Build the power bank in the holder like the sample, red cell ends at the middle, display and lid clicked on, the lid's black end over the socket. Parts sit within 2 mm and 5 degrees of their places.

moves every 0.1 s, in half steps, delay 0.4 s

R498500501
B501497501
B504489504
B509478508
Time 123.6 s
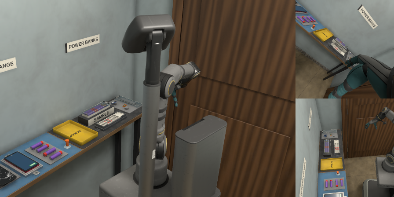C525 R534679620500600500428500569081t513490603i518589604m503590605e518622536

B514467512
B518457515
B521449518
B524443520
B526438522
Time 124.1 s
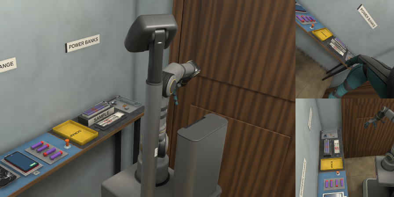C525 R535679628500600500427500568081t513490603i518589604m503590605e521622544

B527436522
B527436523
B526438522
B524442521
B522448518
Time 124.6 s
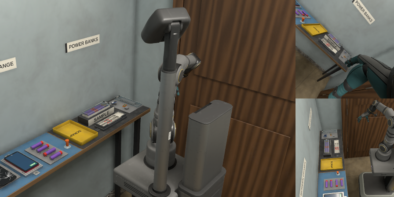C525 R538680659500600500422500563081t513490603i518589604m503590605e531622573

B518456516
B514466512
B510476508
B505487504
hold
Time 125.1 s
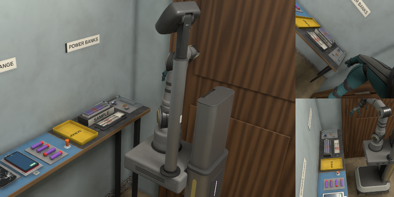C525 R540680689500600500418500557081t513490603i518589604m503590605e538622602

hold
hold
hold
hold
Rm500499500
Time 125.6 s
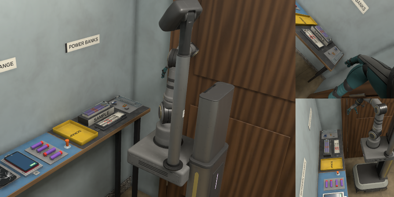C525 R540679695500600500417500556081t513490603i518589604m503590605e540622609

Ri498500500m500484499
Ri496500500m500463488
Ri496500500m501453468
Ri497500500m502465463
Rm501485474
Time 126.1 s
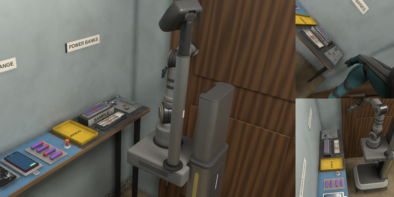C525 R540680695500600500417500556081t513490603i517589604m503585605e540622609

hold
Rm500499495
Rm500500496
R485504494500496500500t500504501i500496501
R460510484500490500500
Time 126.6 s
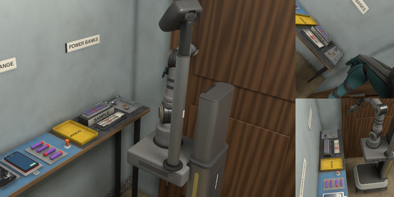C525 R540680695500600500417500556061t513490603i513589604m505537567e540622609

R431516467500482500500t500504501i500497501
R406522453500476500500
R392526442500472500500
R388528437500470500500
R390528433500470500500
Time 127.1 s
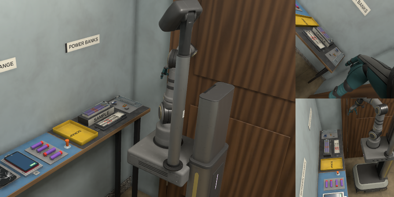C525 R534681692500600500414500551055t513493604i513585605m505537563e540622606

R393528430498470501500
R393526428498468501500
R395526426498468501500
R395526423500468500500
R396526422500468500500
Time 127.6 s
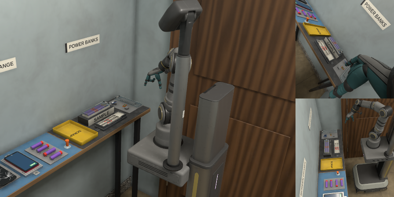C525 R511687678500600500405500531054t513494604i513585605m505537563e542623597

R398526421500468500500
R400526420498468501500
R401526418498468501500e493496511
R403526417498466501500
R403524417498466501500
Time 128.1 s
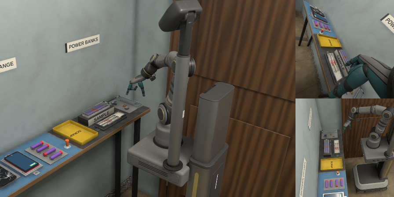C525 R488693661501600501400501507054t513494604i513585605m505537563e544624593

R403524417498466501500
R403524414498468501500
R404526413498468501500
R404526413500468503500
R407528413500466503500
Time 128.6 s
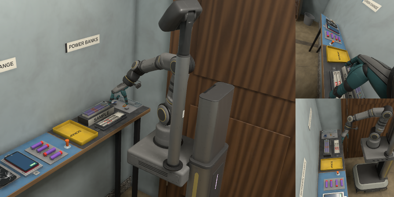C525 R467698642501600500402501482054t513494604i513585605m505537563e542623598

R406528412500466503500
R408528410498466501500
R408528410498468501500
R409530412498468501500
R410532411498468501500
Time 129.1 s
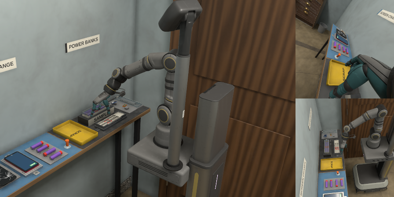C525 R446705622501600501409501458054t513494604i513585605m505537563e532622608

R410532411500468503500
R412534409500468503500
R412538409501468502500
R416544411500468500500
R417552413500468500500
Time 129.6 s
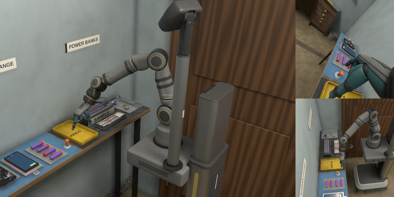C525 R427711602501600500423501437054t513494604i513585605m505537563e513627618

R432558427498474501500
R451562450500482503500
R471550475500490503500
R486530493
hold
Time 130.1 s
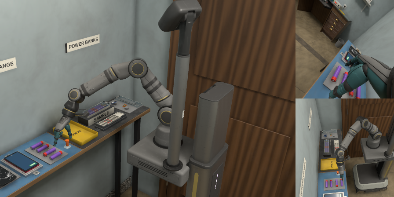C525 R409721581501600500440501420054t513494604i513585605m505537563e491641618

hold
hold
R501498502
hold
hold
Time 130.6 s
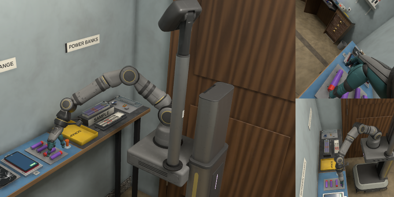C525 R405728578500600500444500417054t513494604i513585605m505537563e486646617

R503496503
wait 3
R498502507
R495506509
R495512509
R498518507
R500522503
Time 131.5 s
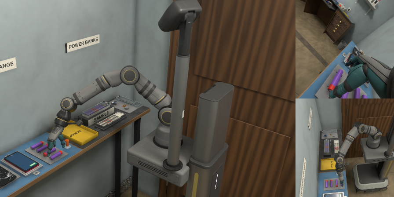C525 R405728578500600500444500417054t513494604i513585605m505537563e486646617

R501522502t500503500i500498500
R501518502t500505500i500495500
R500510503t500505500
Rt500504500i500496500
Rt500504500i500495500
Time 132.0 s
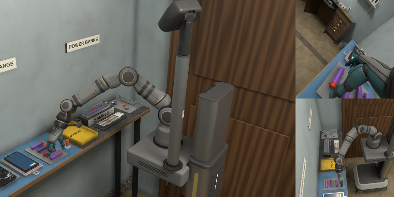C525 R404732579500600500444500417053t513495605i513584605m505537563e484648618

Rt500504500
Rt500504500i500495500
Rt500504500m500500499
Rt500512500i500489500m500500497
Rt501519500i501482500
Rt501520499i501481499m501500497
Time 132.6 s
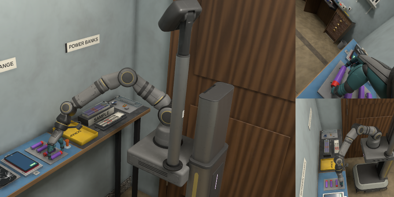C525 R404733579500600500444500417043t513501605i513577605m505537563e484649618

Rt501521499i501479499m501500497
R503494503
R508474509m500500497
R516452523497500500500
R535440554
R553444583497500503500m500500498
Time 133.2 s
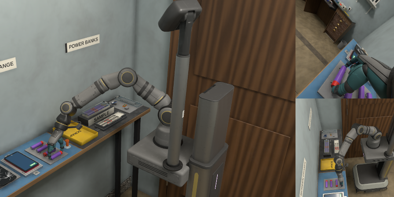C525 R404733579500600500444500417040t513503605i513575605m506537558e484649618

R567456606497500503500
R573466613
R576476616497500500500m500501498
R576482616496500501500
R576488616
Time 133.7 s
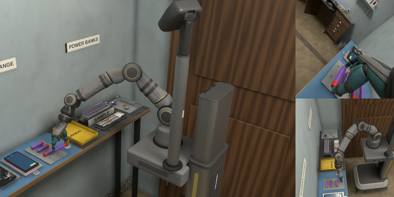C525 R411724589499600499444499417040t513503605i513575605m506537555e494640625

R576492616497500503500
R577496618
R577500618498500501500
R576504616497500500500
R576508616496500501500
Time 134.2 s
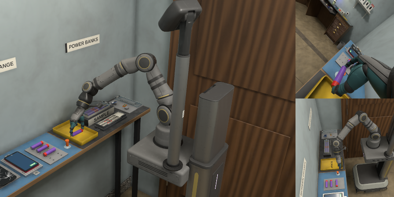C525 R428719617497600496443495418041t513503605i513575605m506538553e508633632

R576514616
R572520612497500503500
R560530591
R543538568
R525530536
